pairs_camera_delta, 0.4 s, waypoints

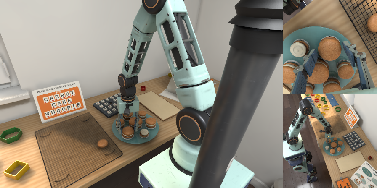R -69 178 855, -4 86 51, -96 11 -26, 70. Base. Camera 647, 3 -86 -50

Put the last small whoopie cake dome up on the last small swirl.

position x=-12 y=-26 z=-25 rotation rx=+0.1 ry=-1.7 rz=-1.0 | base forward=+0 left=+0 turn_left=+0.0
